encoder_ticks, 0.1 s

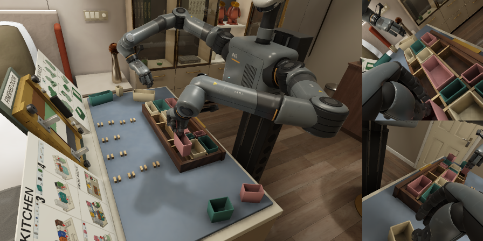R joints 93 85 -101 92 147 -85 -85, 466 -327 122, -25 -3 -97, -23 97 3, 15, tips 17 31 124, 25 63 125, 6 63 125, -13 41 67. L joints 65 74 -58 113 119 -64 -46, 504 129 132, -2 -1 -100, 6 100 -2, 0, tips 17 -40 123, 24 -54 125, 6 -54 124, -14 -43 56. Torso joints 663. Base. Camera 826 704 632, -41 -72 -56, -89 45 7
3102,3016,898,3097,3724,1084,1076,15,17,31,124,25,63,125,6,63,125,-13,41,67,2786,2891,1384,3337,3405,1325,1520,0,17,-40,123,24,-54,125,6,-54,124,-14,-43,56,663,0,0,2048

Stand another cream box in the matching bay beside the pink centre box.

3100,3067,901,3138,3725,1164,1122,15,17,31,124,25,63,125,6,63,125,-13,41,67,2786,2891,1384,3337,3405,1326,1520,0,19,-55,118,23,-44,120,6,-49,122,-14,-43,56,663,0,0,2048
